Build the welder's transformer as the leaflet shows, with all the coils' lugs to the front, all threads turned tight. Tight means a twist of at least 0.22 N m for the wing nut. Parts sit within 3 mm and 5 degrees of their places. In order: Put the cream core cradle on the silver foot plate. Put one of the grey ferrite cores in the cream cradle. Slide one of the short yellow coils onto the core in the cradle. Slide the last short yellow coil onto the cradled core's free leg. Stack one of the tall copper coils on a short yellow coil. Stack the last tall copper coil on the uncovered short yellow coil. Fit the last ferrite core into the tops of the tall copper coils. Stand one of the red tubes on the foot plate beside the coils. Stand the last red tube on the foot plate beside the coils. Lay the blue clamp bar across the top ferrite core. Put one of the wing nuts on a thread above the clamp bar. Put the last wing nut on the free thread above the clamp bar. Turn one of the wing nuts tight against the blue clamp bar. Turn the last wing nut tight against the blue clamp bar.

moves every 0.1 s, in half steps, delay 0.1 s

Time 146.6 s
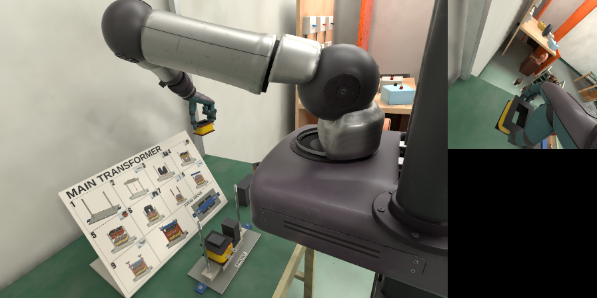C525 R471568465500600499575500566063t514504625i523582626m506582625r490542556l478542551e460491362

R550446346500562498500
R548460338498542498500
R547468333498530498500
R547474331498524498500e523472357
R545480329500524498500
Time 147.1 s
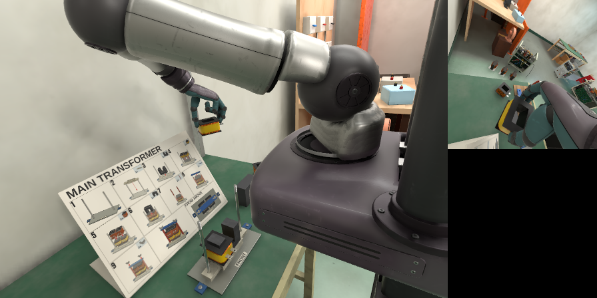C525 R479559435501600500594499534063t514504625i523582626m506582625r490542556l478542551e459486340

R543492331500532498500
R539508333500544500500
R533528336500562500500
R528546340500578500500
R524560341500592500500
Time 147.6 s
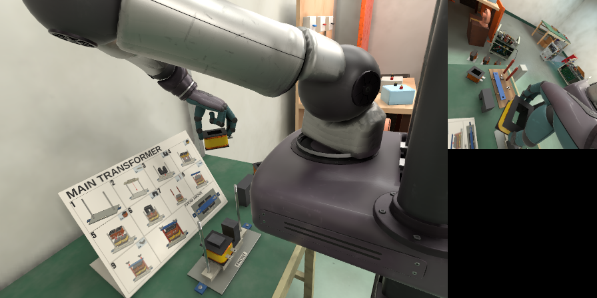C525 R485560403500600500600500508063t514504625i523582626m506582625r490542556l478542551e465484315

R520570345500596500500
R518580363500590500500
R514592385500576500500e494550471
R513606421500554500500e483562488
R508618451500534500500e476570502
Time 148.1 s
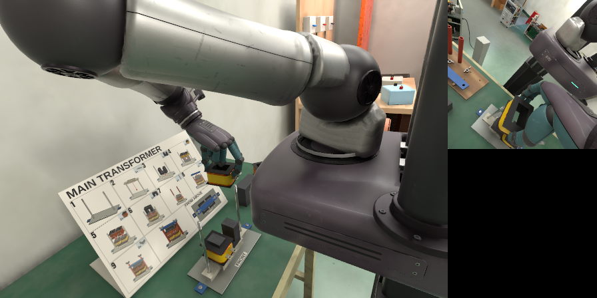C525 R488574377500600501588501453063t514504625i523582626m506582625r490542556l478542551e466491305

R508622477e473570514
R507616491e474570520
R504594496e480558518
R504568498e485544513
R504538498
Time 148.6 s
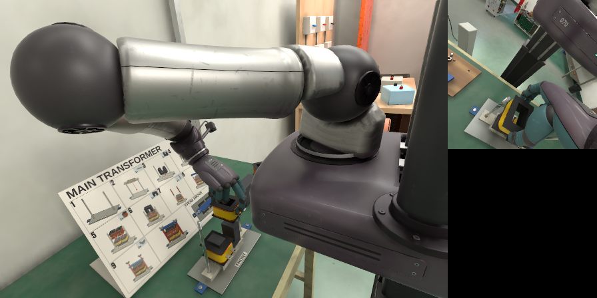C525 R489596372501600501583500444063t514504625i523582626m506582625r490542556l478542551e462504306

hold
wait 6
R502498502
hold
hold
hold
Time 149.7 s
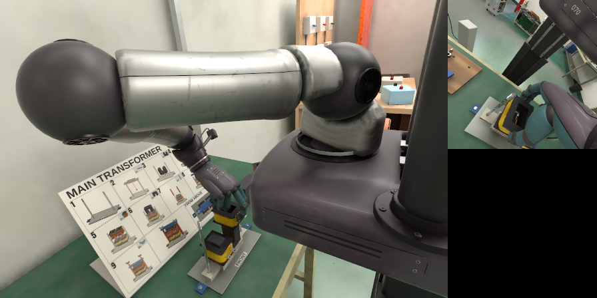C525 R489600372500600501583500444063t514504625i523582626m506582625r490542556l478542551e460507307

hold
R504498500498502502500
R504502500498504502500
R506508501
R504514500t502523499i500489499m499488497
R504518500
R502518500
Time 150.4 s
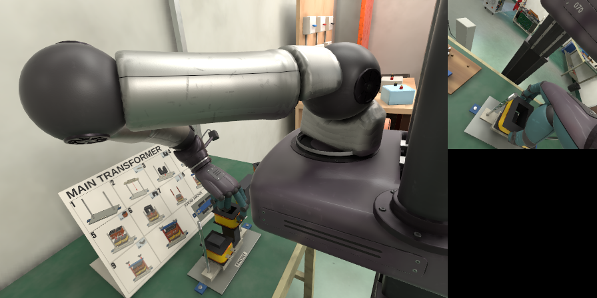C525 R489601372500600500582500443063t514504625i523582626m506582625r490542556l478542551e460508309

hold
hold
hold
hold
hold
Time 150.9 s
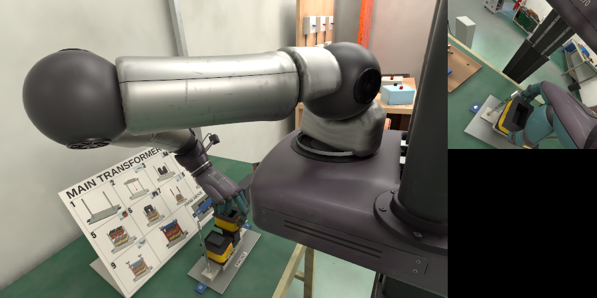C525 R489604372500600500582500443062t515504625i524582626m506582625r490542556l478542551e459509309

R504512500
R504530500
R502548500e493534511
R502554500e493540513
R502546500e495536508
R504532500
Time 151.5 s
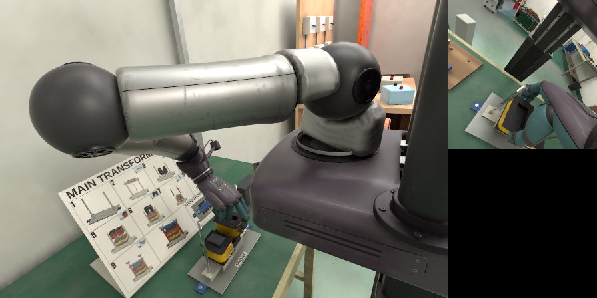C525 R489610372500600500582500443063t515504625i524582626m506582625r490542556l478542551e458513311

R504518500
hold
hold
hold
hold
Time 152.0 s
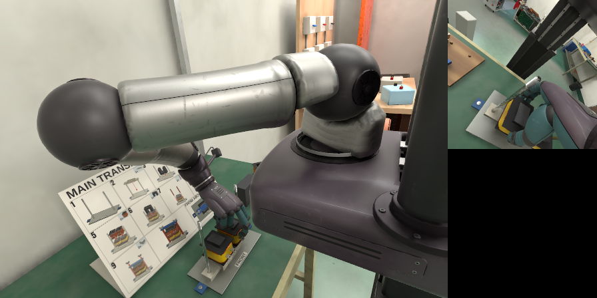C525 R489615372500600500582500443063t515504625i524581626m506581625r490542556l478542551e458516311

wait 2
R502500500t500516500i499492499m500492499
Rt500505500i500498500m500498500
Rt500499500i500501500m500501500
Rt500497500i500504500m500504500
Rt500495500i500507500m500507500
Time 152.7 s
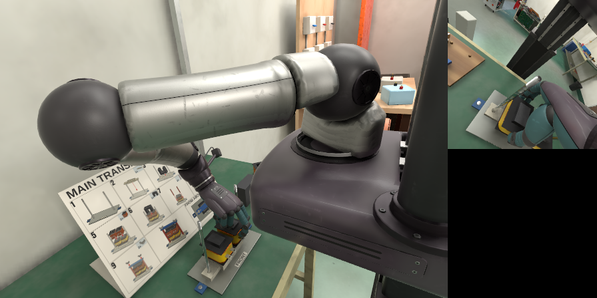C525 R489615372500600500582500443065t515502624i524582626m506582625r490542556l478542551e458516311

Rt500492500i500513500m500513500r500498503l501498503
Rt500496500i500510500m500510500r500498506l500498505
R502498502t500501500r500499505l500499504
Rr500500503l500499506
Rt500503500r500500502
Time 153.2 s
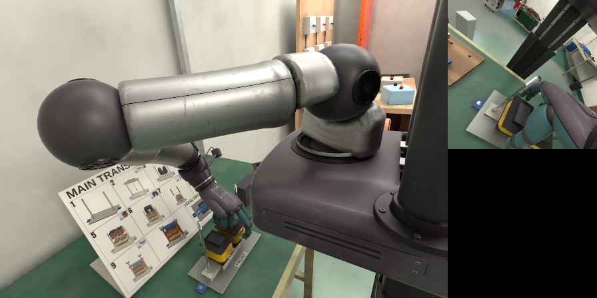C525 R489615372500600500582500443084t515496625i524595626m506595625r490541561l478540555e458516311

Rr500500502
Rr500500502
Rr500500502
Rr500500502
Rr500500502
R502496500
R502486500
R502468500t500498500i500501500m500501500
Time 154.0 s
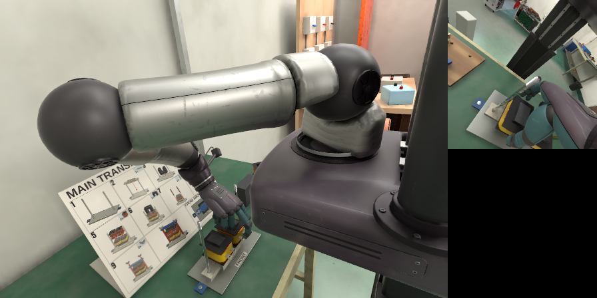C525 R489615372500600500582501443081t515499625i524595626m506595625r490541566l478539559e458516312

R504440500
R504414500e514448481
R502390500498498500500e518432474
R498376500500492500500e527428468
R488376503500478500500e534428459
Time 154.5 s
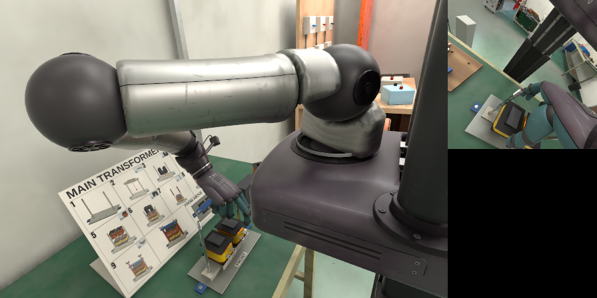C525 R489603372499600500582501443084t515497625i524596626m506596625r490541566l478539559e459509309

R475384508500458500500
R457400514500430500500
R440414519502406500500
R426424524502386500500e565460419
R417428525502376500500e569466422
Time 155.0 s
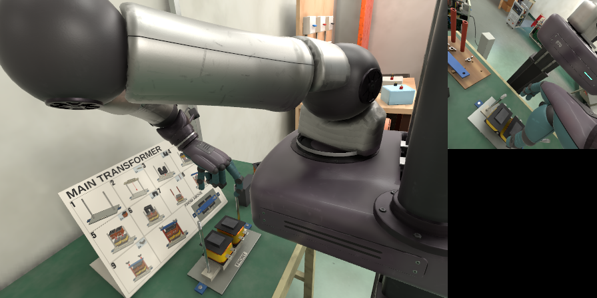C525 R483582374499600500595501470084t515497625i524596626m506596625r490541566l478539559e467496299

R416430525502372498500
R414432525504370498500
R416434525504370498500
R414432525504370500500
R416432525502370500500
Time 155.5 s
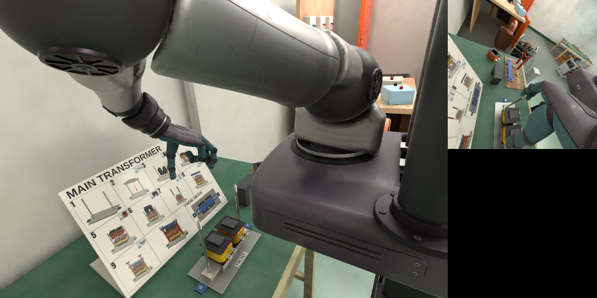C525 R469570379499600500590501543084t515497625i524596626m506596625r490541566l478539559e480488287

R416432525502370500500
R416434525504368500500
R415434527504368500500
R416434525504368500500
R415434527504370500500
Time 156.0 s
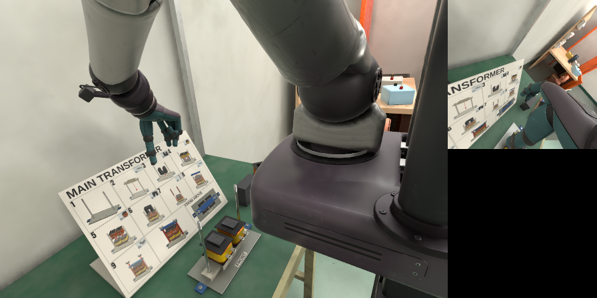C525 R450556384499600500517500599084t515497625i524596626m506596625r490541566l478539559e493469288

R417436527502372500500
R419438525502376500500e573366697
R426438524502386502500e569396695
R432440522504396504500e559428674
R444446519504412504500e548456643
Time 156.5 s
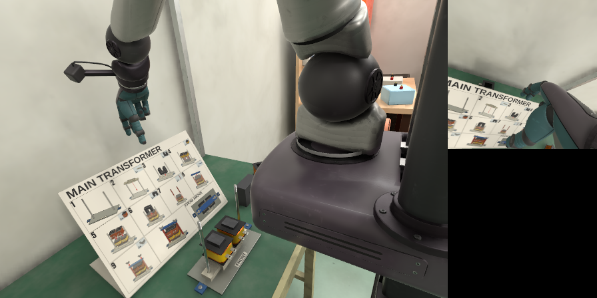C525 R434545388501600500438501579084t515497625i524596626m506596625r490541566l478539559e506443318

R456454516504432504500e534474611
R471466511502454504500
R485480507500474504500
hold
hold
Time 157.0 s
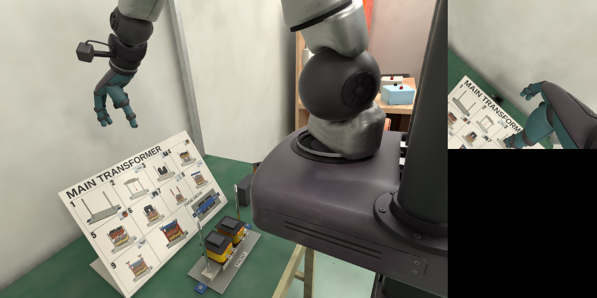C525 R426538392499600503411498546084t515497625i524596626m506596625r490541566l478539559e512437339

hold
hold
R504498500
B505497500
B516492500
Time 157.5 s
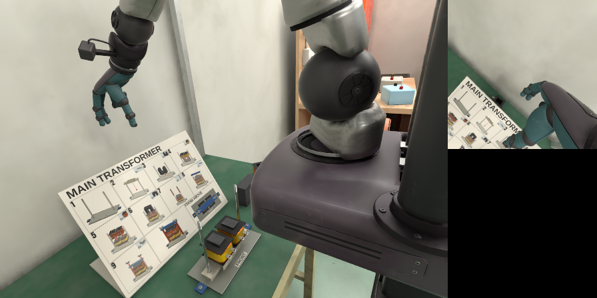C525 R425537392498600502410498543084t515497625i524596626m506596625r490541566l478539559e513437340

B528485500
B532483500
B525486500
hold
hold
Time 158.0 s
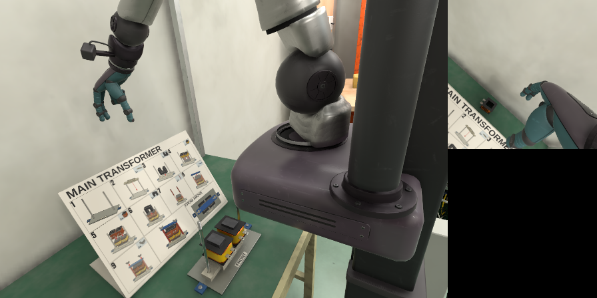C525 R418538406499600502410498543084t515497625i524596626m506596625r490541566l478539559e507437352

hold
hold
hold
hold
hold
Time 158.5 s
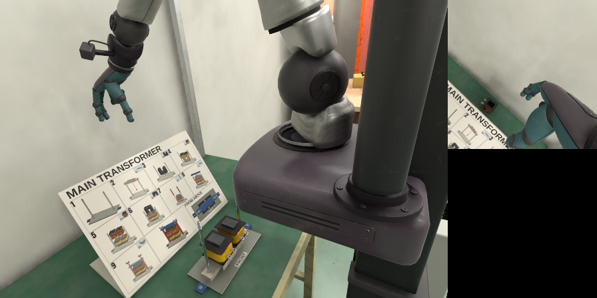C525 R419538403499600502410498543084t515497625i524596626m506596625r490541566l478539559e507437352

hold
R498506502500490500500
R488518503500478500500
R475538508500460500500
R465554509500444500500e456522588
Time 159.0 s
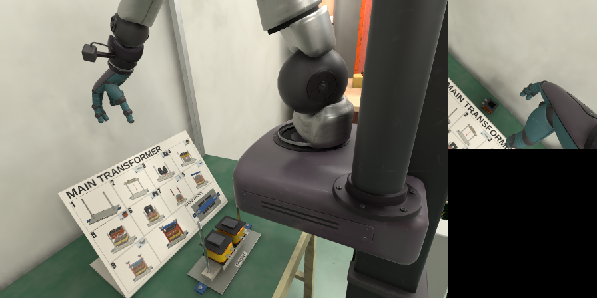C525 R418539404499600502407498537084t515497625i524596626m506596625r490541566l478539559e506437354

R453576512500426500500
R441596513502410500500
R434616514502402502500
R434628516500400504500
R436638514500402504500
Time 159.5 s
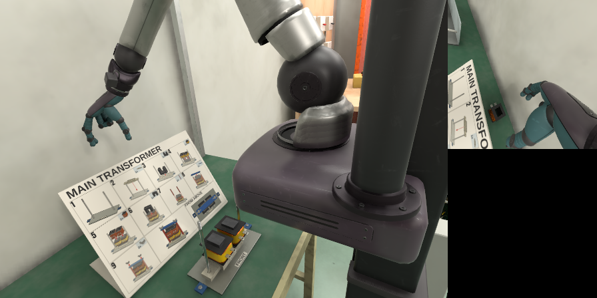C525 R408556406500600503401500486084t515497625i524596626m506596625r490541566l478539559e494445374

R441642513500406502500
R445648511502412502500e400654590
R449650512502418502500e402666570
R455650510502426502500
R459648508502434500500
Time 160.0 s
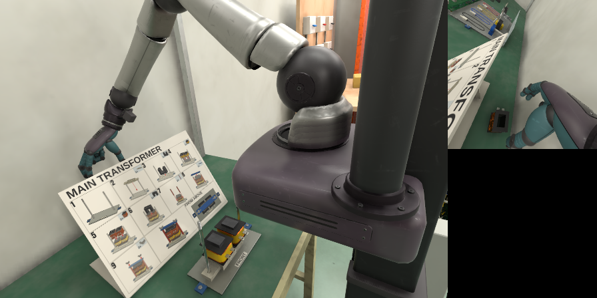C525 R396583409497600502426499433084t515497625i524596626m506596625r490541566l478539559e475470396

R469638507502448500500
R480624504502462500500
R490598503
R496570500500488502500
R500542500
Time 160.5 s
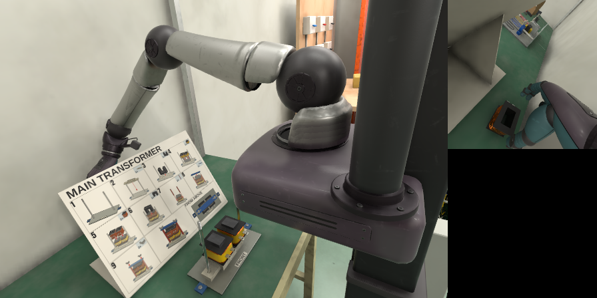C525 R390608410497600502449500414084t515497625i524596626m506596625r490541566l478539559e464499402

hold
R502508500500500500500
hold
hold
hold
R502506500
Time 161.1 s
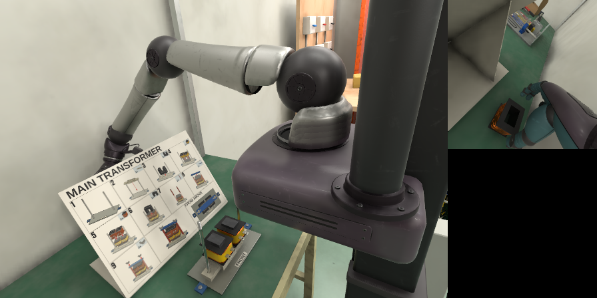C525 R390612410497600502450500413084t515497625i524596626m506596625r490541566l478539559e463505403

R502516498
R504534498
R504550498t500504500i500496500m500495500
R504550498
R502544500t500504500m500495500
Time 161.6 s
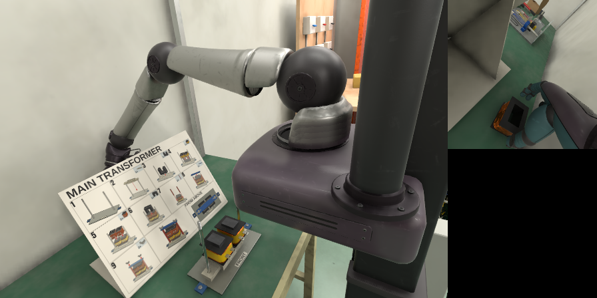C525 R390617410497600502450500413080t515499625i524594626m506594625r490541566l478539559e462508403

R502526500t500504500i500496500m500495500
Rt500504500i500496500m500495500
Ri500496500m501495500
Rt500504500i500496500m501495500
Ri500496500m500499500
Rt500504500i500496500
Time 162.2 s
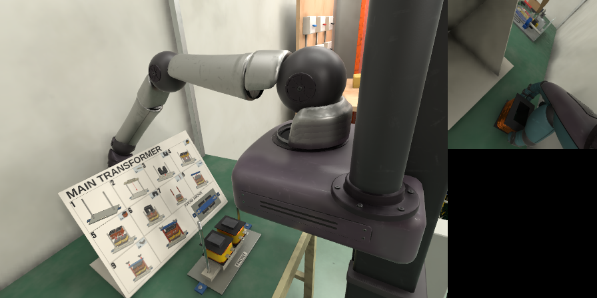C525 R390622410497600502450500413068t515504625i524588626m506587625r490541566l478539559e462513403

Rt500499500i500501500m500501500
Rt500507500i500497500m500495499r500500499
Rt501516500i499492500m500490499r500500497l501501498
Rt501524498i499488499m500487498
Rr500500497l501501497
Rt501524497i499488499m500487498r500500497
Rl500500498
Rr500500497l500500498
Rl500500498
hold
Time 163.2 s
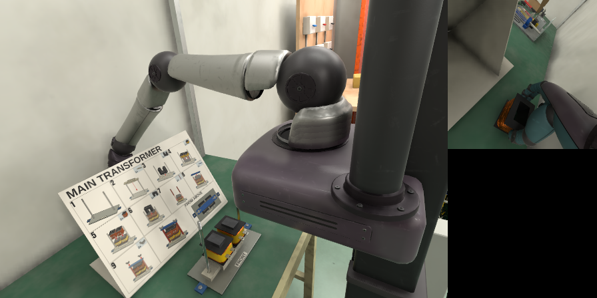C525 R390622410497600502450500413062t515508625i524585625m506585625r490541560l479540555e462513403

Rr500501497l500501498
R504486500
R504472500
R502442500r499501498l500501498
R500412500e505432490
R500382500e507414489
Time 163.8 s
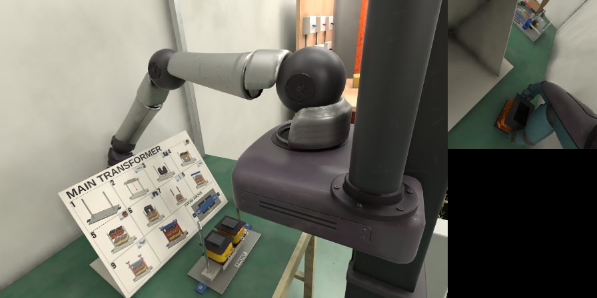C525 R390620410497600502450500413062t515508625i524585625m506585625r490542557l478541552e462511403

R502368498e512404483
R502360498
R504358500
R504358500
R504358500
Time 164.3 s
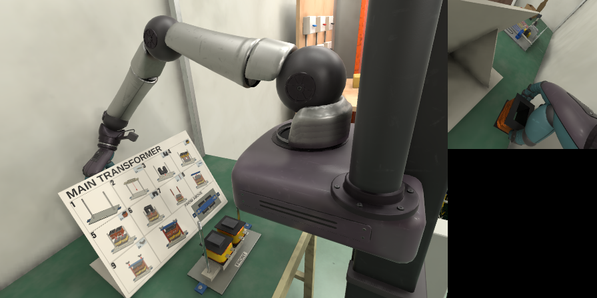C525 R390597410497600502450500413062t515508625i524585625m506585625r490542556l478542551e465493401

R504358500
R506360501
R510362499500498500500e526432474
R521366494500494500500
R543378486500488498500
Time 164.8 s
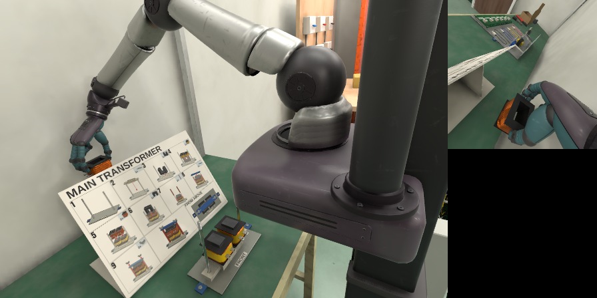C525 R390570410497600502450500413062t515508625i524585625m506585625r490542556l478542551e471477397

R570392476500480498500
R601410469500470498500
R626424459500462498500
R645436453500456496500
R653442449500450496500e578420461
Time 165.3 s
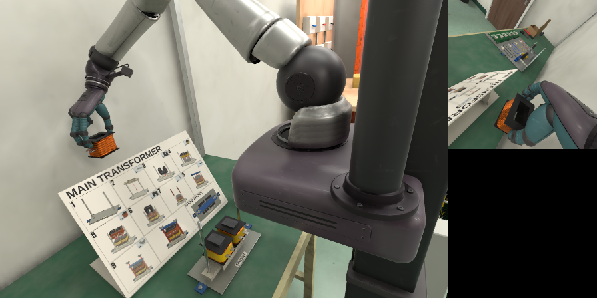C525 R403551405497600502463501407062t515508625i524585625m506585625r490542556l478542551e481461392

R657448448500442496500e576428457
R659452446500434496500e572436456
R662460444498426496500e572442456
R662464444498420496500e570448454
R662470442498416498500
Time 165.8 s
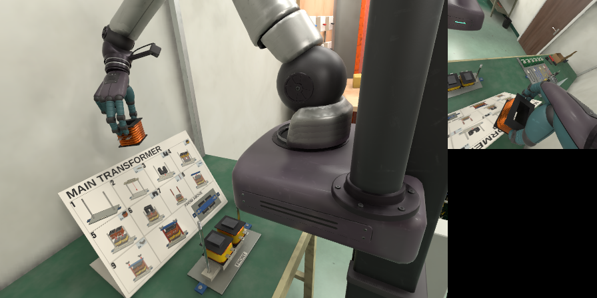C525 R432542395498600502500502400062t515508625i524585625m506585625r490542556l478542551e496447383

R662474442498414498500
R664482440498416498500
R664490440496418498500
R660500442496424500500
R654512443496428500500
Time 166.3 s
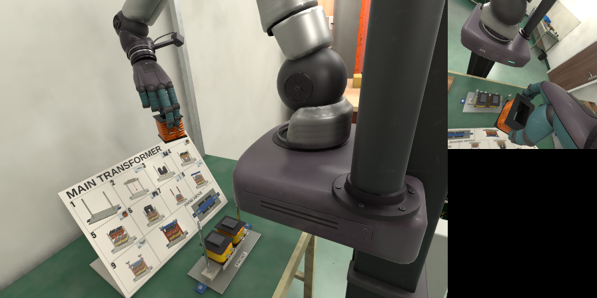C525 R462538383498600500552501414062t515508625i524585625m506585625r490542556l478542551e512438372

R633530449496440500500
R608552459498452500500
R573580472498468500500
R543602486498480500500
R521618494
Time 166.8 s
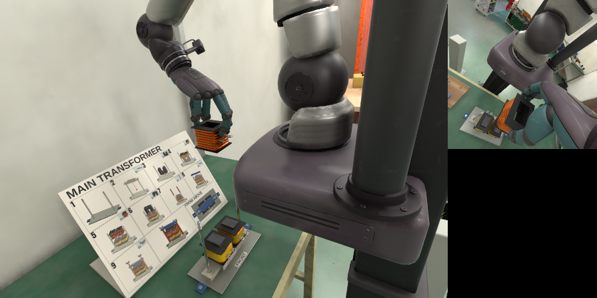C525 R486544374497600498580501440062t515508625i524585625m506585625r490542556l478542551e522434363

R510626499
R506630501
R506632499e401562602
R504632498e409578620
R502630498e420594633
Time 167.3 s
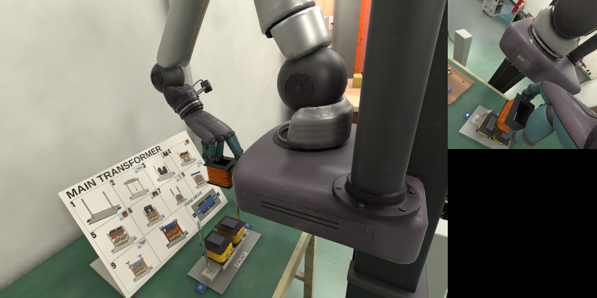C525 R488569373498600497583500444062t515508625i524585625m506585625r490542556l478542551e505441377

R502622498e435602627
R502610498e446602612
R502588498e459586581
R502562498
R502536498
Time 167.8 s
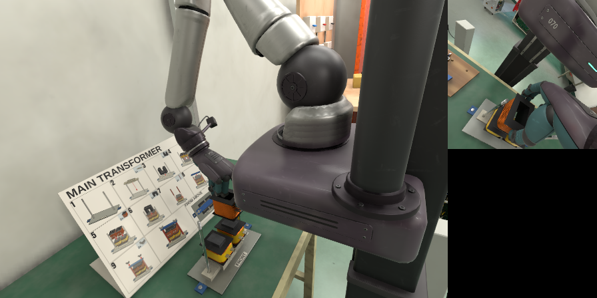C525 R488593373499600497583500444062t515508625i524585625m506585625r490542556l478542551e492459401

hold
hold
hold
hold
R500498498500500498500
R500502498500498496500
